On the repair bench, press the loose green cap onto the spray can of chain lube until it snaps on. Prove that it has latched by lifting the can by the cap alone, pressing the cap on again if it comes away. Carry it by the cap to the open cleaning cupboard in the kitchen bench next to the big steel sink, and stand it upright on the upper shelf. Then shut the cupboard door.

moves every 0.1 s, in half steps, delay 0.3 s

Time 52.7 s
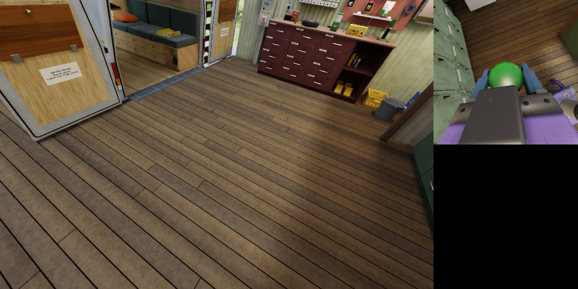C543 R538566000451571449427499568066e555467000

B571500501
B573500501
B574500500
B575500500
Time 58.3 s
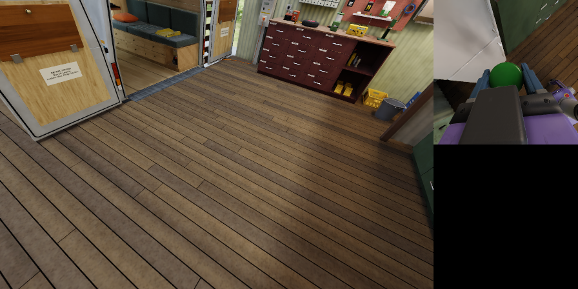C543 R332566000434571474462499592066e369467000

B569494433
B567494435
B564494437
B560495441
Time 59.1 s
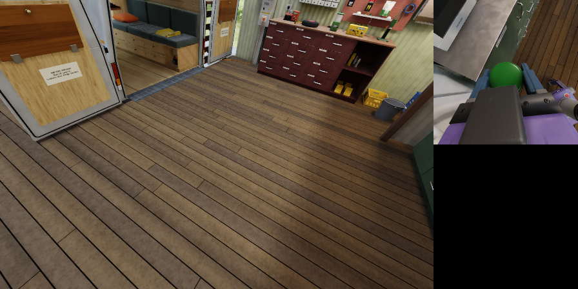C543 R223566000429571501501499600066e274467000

B534498467
B527498473
B520499480
B513499487
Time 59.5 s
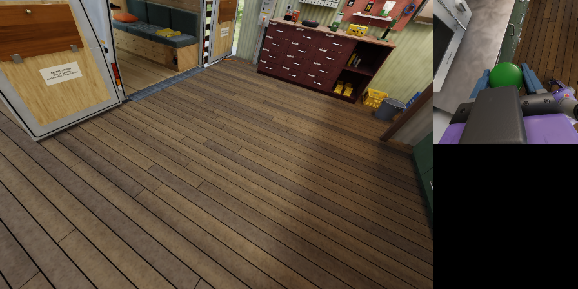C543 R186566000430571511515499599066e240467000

B506500494
hold
hold
hold
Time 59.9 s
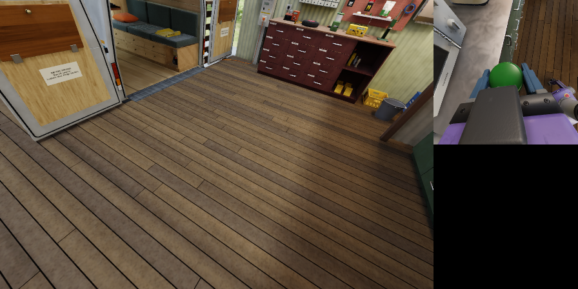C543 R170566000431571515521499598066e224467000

hold
hold
hold
B501500498
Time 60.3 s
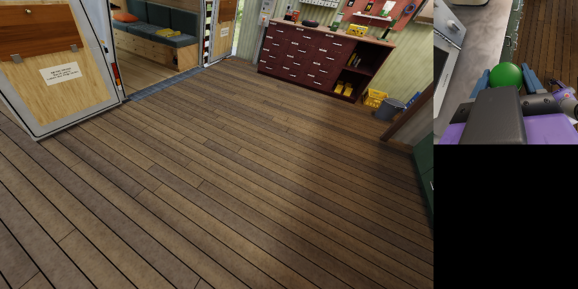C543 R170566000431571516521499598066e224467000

B505500491
B512500479
B519500466
B525499454
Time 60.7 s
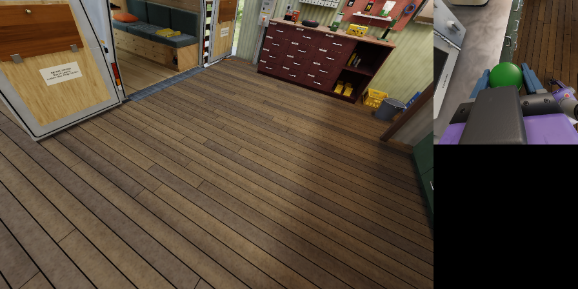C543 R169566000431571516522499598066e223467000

B530498444
B535498436
B539498430
B541497425
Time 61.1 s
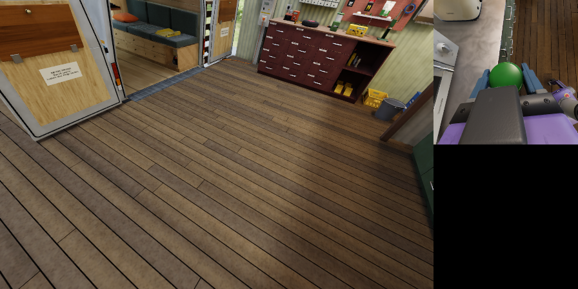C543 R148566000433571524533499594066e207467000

B541497423
B541497424
B540497427
B538497431
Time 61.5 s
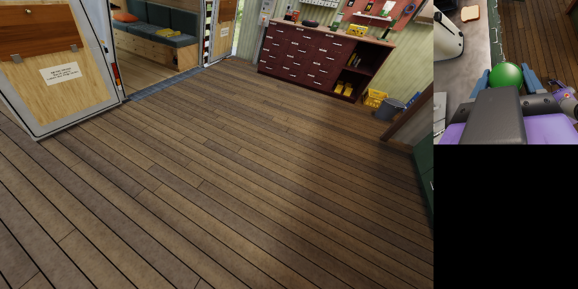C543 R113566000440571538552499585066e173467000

B533498438
B528499447
B523499457
B517499469
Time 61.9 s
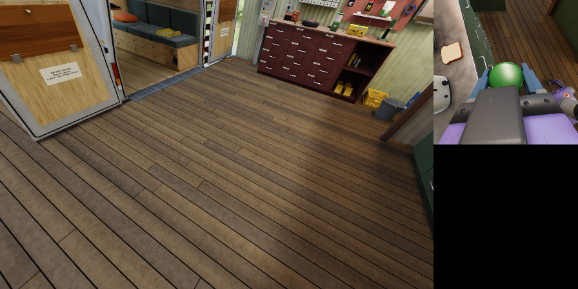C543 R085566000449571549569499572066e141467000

B510500482
B504500493
B503500499
B505500501
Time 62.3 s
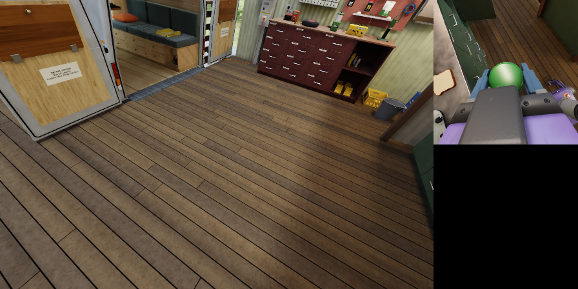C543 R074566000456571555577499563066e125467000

B509500501
B514500501
B518500501
B522500500
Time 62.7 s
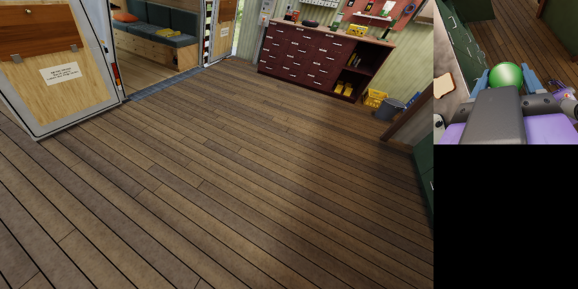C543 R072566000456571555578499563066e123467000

B526500500
B529500501
B533500501
B536500500
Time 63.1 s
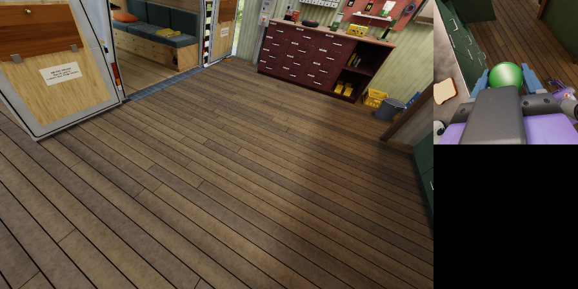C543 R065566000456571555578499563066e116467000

B540500500
B543500501
B546501501
B549501501
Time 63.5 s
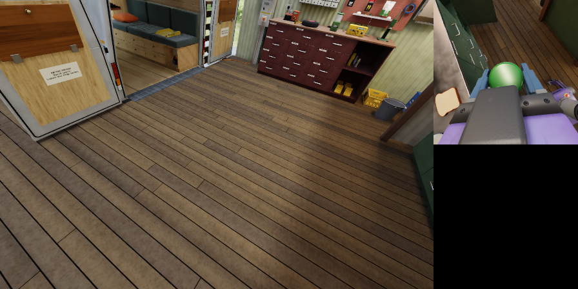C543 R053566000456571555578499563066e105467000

B552500501
B555500501
B558500501
B560500501
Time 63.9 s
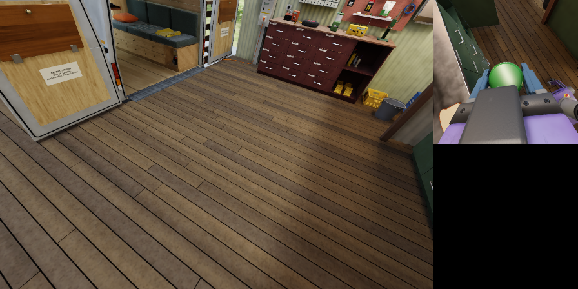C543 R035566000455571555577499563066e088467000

B562500501
B565500501
B567500501
B568500501
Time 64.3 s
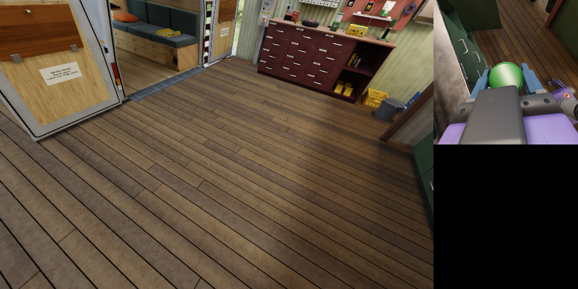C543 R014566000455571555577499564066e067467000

B570501501
B572501502
B573500502
B574500501
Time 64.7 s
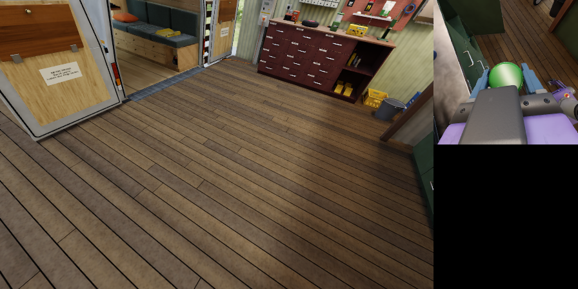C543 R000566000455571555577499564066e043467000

B574500501
B575500501
B576500501
B576501501
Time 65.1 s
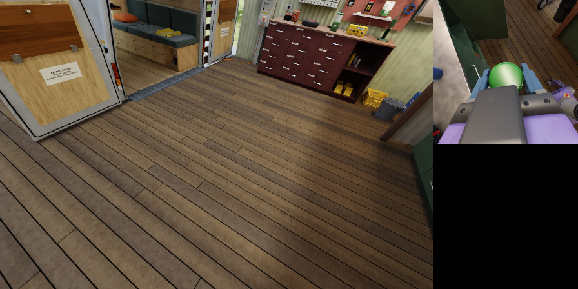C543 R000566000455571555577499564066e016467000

B577501502
B577500502
B575500501
B575500501
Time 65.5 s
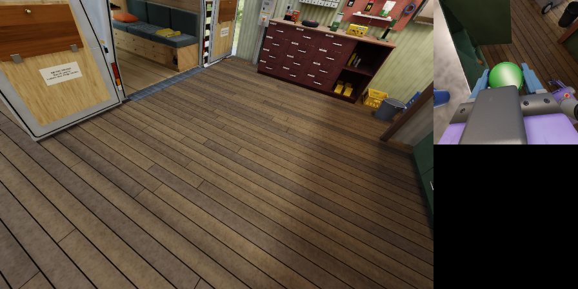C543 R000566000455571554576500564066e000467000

B574500501
B573500501
B572501501
B571501502
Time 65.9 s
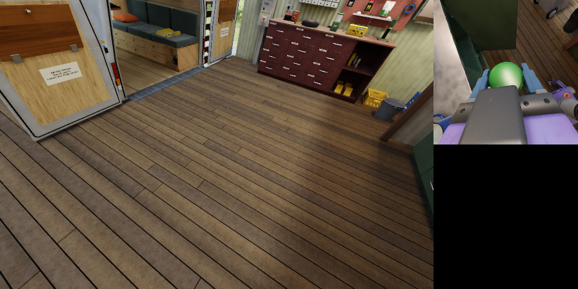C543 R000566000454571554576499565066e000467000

B570500502
B567500501
B566500501
B564500501
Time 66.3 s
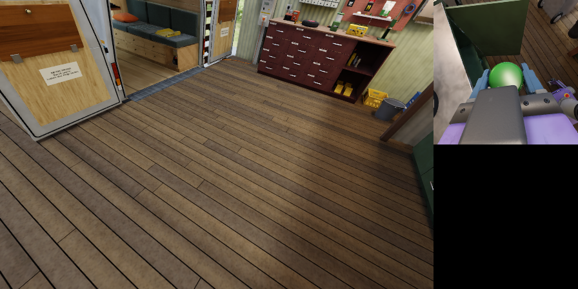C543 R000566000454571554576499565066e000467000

B562500501
B559500501
B556500501
B554500501
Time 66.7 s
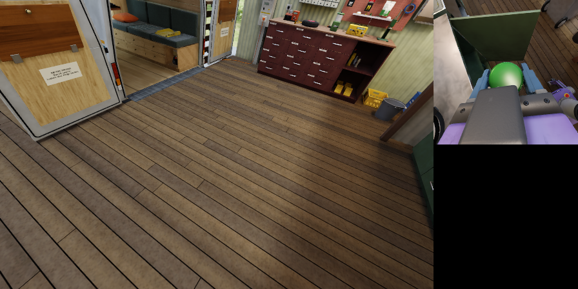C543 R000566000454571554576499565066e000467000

B551501501
B547501501
B544500501
B542500500
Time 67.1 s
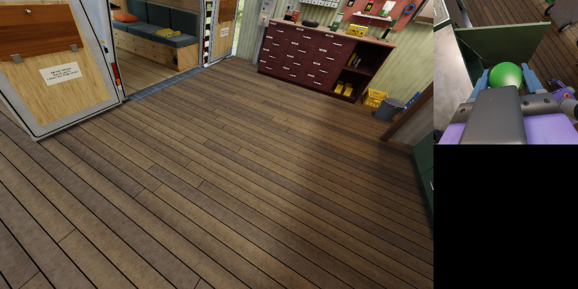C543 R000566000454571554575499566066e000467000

B539500500
B534500501
B531500501
B528500500
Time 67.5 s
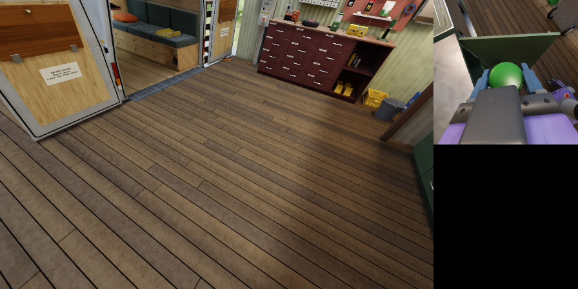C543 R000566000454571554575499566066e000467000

B524500500
B520500501
B516500501
B513500500
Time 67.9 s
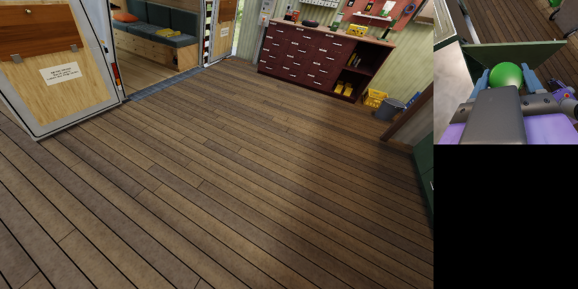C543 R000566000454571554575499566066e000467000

B509500500
hold
hold
hold
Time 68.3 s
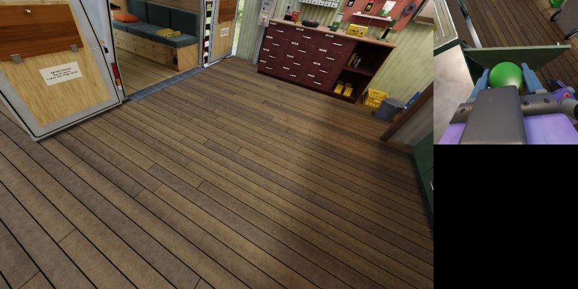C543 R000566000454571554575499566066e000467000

hold
E507503
E529513
E561527
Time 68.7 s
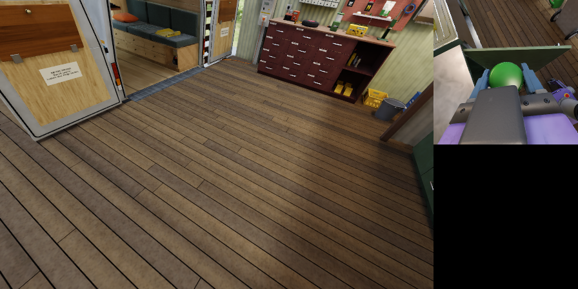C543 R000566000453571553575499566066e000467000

E589540
E602546
E593543
E566530
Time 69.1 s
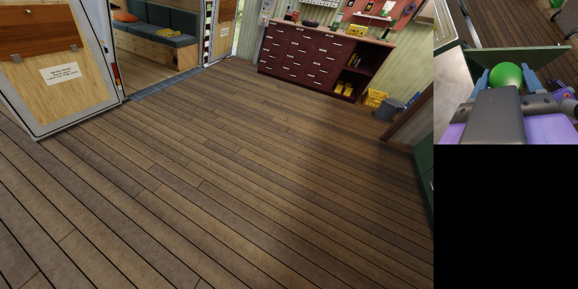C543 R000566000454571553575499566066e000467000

hold
hold
hold
hold
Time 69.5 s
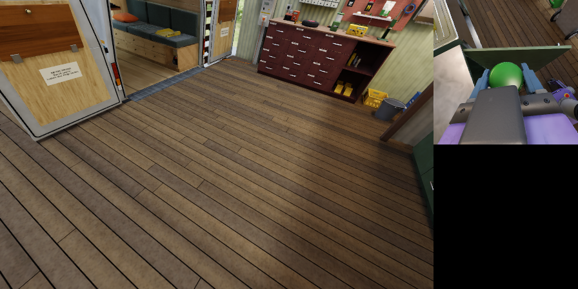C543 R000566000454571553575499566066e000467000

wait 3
R504498501
R504506501e497514497
R504516501e499526496
R504524501e499534496
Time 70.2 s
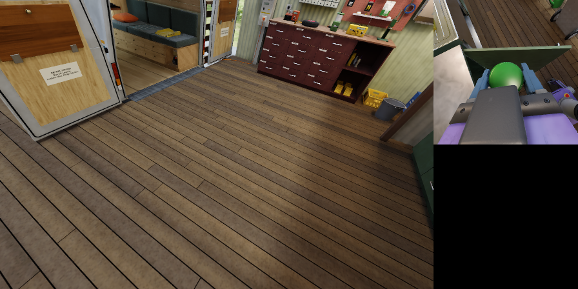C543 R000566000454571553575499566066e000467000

R504530501e497540495
R504538501e497546495
R502548500e497556493
R502548500e497556493
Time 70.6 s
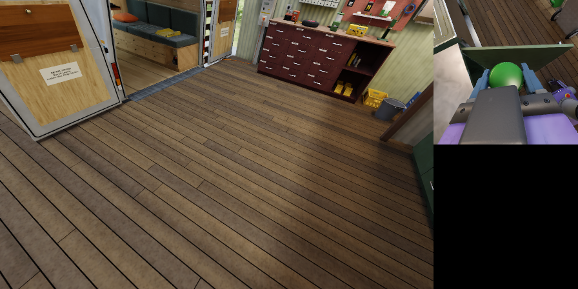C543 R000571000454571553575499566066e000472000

R504544501e499552494
R506542501e499550496
R504540501e500550500
R502538500
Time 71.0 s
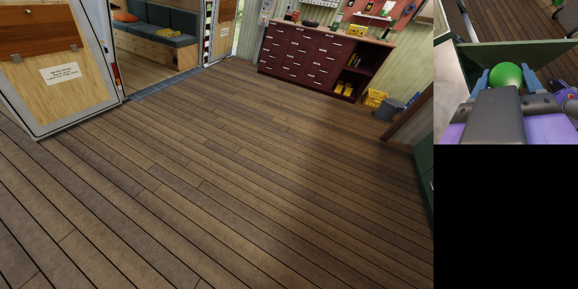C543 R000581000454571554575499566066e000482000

R504518501e501528496
Re505512497
Re506506499
Re506508499
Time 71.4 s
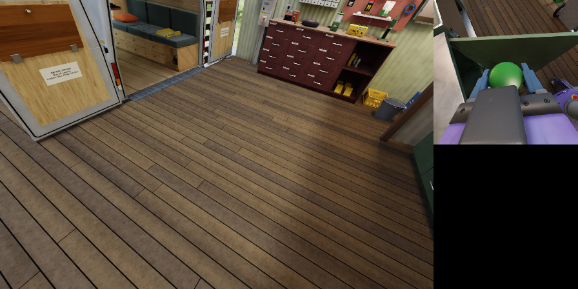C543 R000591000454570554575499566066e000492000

Re506508499
Re506508499
Re506508499
Re506508499
Re506508499
Re506508499
Re506508499
Re506508499
Re506508499
Re506508499
Re506508499
Re506508499
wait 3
R502496500
R502500500
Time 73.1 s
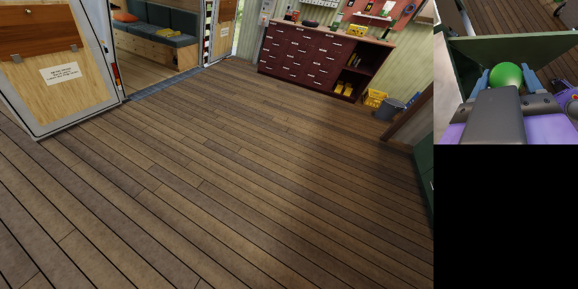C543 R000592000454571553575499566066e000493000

R504510501e499520494
R504524501e499530496
R504534501e498542498
R502540500e498550498
R502552500e497560495
